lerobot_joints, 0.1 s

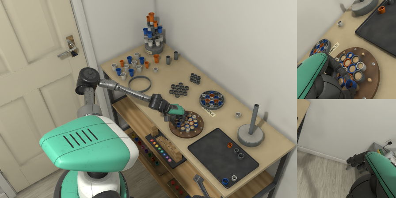R joints 77 68 -42 129 70 -95 52, 454 -229 262, 0 0 -100, 100 0 0, 96, tips 15 -12 123, 21 106 124, 4 106 125, -13 107 122, -28 104 102. L joints 24 100 -37 119 56 -36 53, 464 406 52, 3 -1 -100, -99 -10 -3, 8, tips 16 -30 124, 16 -61 125, 7 -45 64, -10 -42 58, -22 -41 53. Torso joints 220. Base. Camera 154 -680 1395, 11 69 -71, 97 -23 -8
{"right_j1.pos": 76.9, "right_j2.pos": 67.9, "right_j3.pos": -42.4, "right_j4.pos": 129.3, "right_j5.pos": 69.6, "right_j6.pos": -94.9, "right_j7.pos": 51.8, "right_grip.pos": 100, "right_thumb_x.pos": 14.9, "right_thumb_y.pos": -12.0, "right_thumb_z.pos": 123.1, "right_index_x.pos": 21.1, "right_index_y.pos": 105.6, "right_index_z.pos": 124.2, "right_middle_x.pos": 3.9, "right_middle_y.pos": 106.3, "right_middle_z.pos": 125.3, "right_ring_x.pos": -12.5, "right_ring_y.pos": 106.7, "right_ring_z.pos": 121.6, "right_little_x.pos": -28.2, "right_little_y.pos": 104.3, "right_little_z.pos": 102.2, "left_j1.pos": 23.8, "left_j2.pos": 100.3, "left_j3.pos": -36.8, "left_j4.pos": 119.3, "left_j5.pos": 55.7, "left_j6.pos": -36.0, "left_j7.pos": 52.8, "left_grip.pos": 9, "left_thumb_x.pos": 15.6, "left_thumb_y.pos": -29.8, "left_thumb_z.pos": 124.2, "left_index_x.pos": 15.9, "left_index_y.pos": -61.5, "left_index_z.pos": 125.5, "left_middle_x.pos": 6.6, "left_middle_y.pos": -44.7, "left_middle_z.pos": 64.4, "left_ring_x.pos": -9.7, "left_ring_y.pos": -41.7, "left_ring_z.pos": 57.7, "left_little_x.pos": -21.9, "left_little_y.pos": -41.5, "left_little_z.pos": 52.5, "t1.pos": 219.9, "forward.pos": 0.0, "left.pos": 0.0, "turn_left.pos": 0.0}

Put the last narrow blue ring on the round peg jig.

{"right_j1.pos": 76.8, "right_j2.pos": 67.9, "right_j3.pos": -42.4, "right_j4.pos": 129.3, "right_j5.pos": 69.6, "right_j6.pos": -94.9, "right_j7.pos": 51.8, "right_grip.pos": 100, "right_thumb_x.pos": 14.9, "right_thumb_y.pos": -12.0, "right_thumb_z.pos": 123.1, "right_index_x.pos": 21.1, "right_index_y.pos": 105.6, "right_index_z.pos": 124.3, "right_middle_x.pos": 3.9, "right_middle_y.pos": 106.3, "right_middle_z.pos": 125.3, "right_ring_x.pos": -12.6, "right_ring_y.pos": 106.7, "right_ring_z.pos": 121.6, "right_little_x.pos": -28.2, "right_little_y.pos": 104.3, "right_little_z.pos": 102.2, "left_j1.pos": 23.5, "left_j2.pos": 99.5, "left_j3.pos": -37.2, "left_j4.pos": 118.9, "left_j5.pos": 54.4, "left_j6.pos": -35.8, "left_j7.pos": 53.3, "left_grip.pos": 0, "left_thumb_x.pos": 16.6, "left_thumb_y.pos": -37.7, "left_thumb_z.pos": 122.3, "left_index_x.pos": 16.8, "left_index_y.pos": -54.2, "left_index_z.pos": 123.5, "left_middle_x.pos": 6.6, "left_middle_y.pos": -44.7, "left_middle_z.pos": 64.3, "left_ring_x.pos": -9.8, "left_ring_y.pos": -41.1, "left_ring_z.pos": 57.9, "left_little_x.pos": -21.5, "left_little_y.pos": -41.1, "left_little_z.pos": 52.8, "t1.pos": 219.9, "forward.pos": 0.0, "left.pos": -0.1, "turn_left.pos": 0.0}
